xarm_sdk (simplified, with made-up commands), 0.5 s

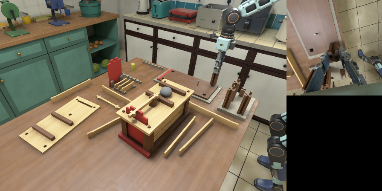R 589 226 140, 0 0 -100, -11 -99 0, 29. Base. Camera 454 1222 625, 43 -67 -60, -84 -54 0
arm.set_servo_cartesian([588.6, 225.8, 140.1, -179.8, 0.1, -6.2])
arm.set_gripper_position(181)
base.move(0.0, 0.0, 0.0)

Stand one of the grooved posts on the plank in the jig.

arm.set_servo_cartesian([588.8, 226.0, 126.0, -179.9, 0.1, -6.2])
arm.set_gripper_position(2)
